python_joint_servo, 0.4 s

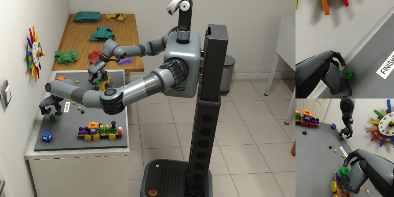R joints 32 46 -40 126 44 -74 26, 517 -59 111, 1 0 -100, 76 65 0, 11, tips 17 27 107, 26 65 109, 6 44 66, -13 41 58. L joints 63 56 -65 73 -118 51 -143, 693 204 53, 0 0 -100, -100 0 0, 25, tips 17 -18 108, 26 -74 109, 6 -44 75, -13 -40 67. Torso joints 612. Base. Camera 28 1480 1073, 10 -83 -55, -99 -14 3
right.servo_j([0.567, 0.810, -0.701, 2.208, 0.771, -1.300, 0.455])
right.gripper.move(0.011)
right.move_thumb(0.017, 0.027, 0.107)
right.move_index(0.026, 0.065, 0.109)
right.move_middle(0.006, 0.044, 0.066)
right.move_ring(-0.013, 0.041, 0.058)
left.servo_j([1.095, 0.983, -1.129, 1.280, -2.068, 0.891, -2.493])
left.gripper.move(0.025)
left.move_thumb(0.017, -0.018, 0.108)
left.move_index(0.026, -0.074, 0.109)
left.move_middle(0.006, -0.044, 0.075)
left.move_ring(-0.013, -0.040, 0.067)
torso.move(0.612)
base.move(0.000, 0.000, 0.000)

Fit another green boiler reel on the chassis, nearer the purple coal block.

right.servo_j([0.448, 1.017, -0.487, 2.258, 0.998, -1.245, 0.308])
right.gripper.move(0.000)
right.move_thumb(0.018, 0.033, 0.105)
right.move_index(0.025, 0.055, 0.105)
right.move_middle(0.006, 0.045, 0.064)
right.move_ring(-0.013, 0.042, 0.056)
left.servo_j([1.096, 0.983, -1.129, 1.280, -2.067, 0.892, -2.494])
left.move_thumb(0.017, -0.017, 0.108)
